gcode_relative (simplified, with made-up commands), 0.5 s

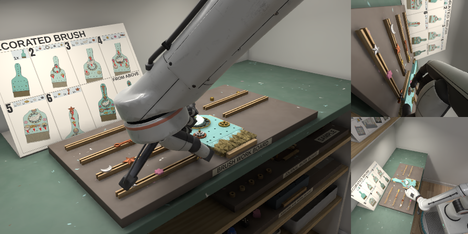R 445 -239 860, -31 -66 -68, 87 -49 8, 30, tips 23 31 157, 23 103 159, 9 62 106, -14 57 94, -30 56 85. Base. Camera 183 320 1205, 44 -80 -41, -89 -46 -4

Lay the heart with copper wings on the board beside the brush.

G91 G1 X-1.4 Y-3.9 Z-4.1 A17.1 B-8.8 C-4.5 S30.0
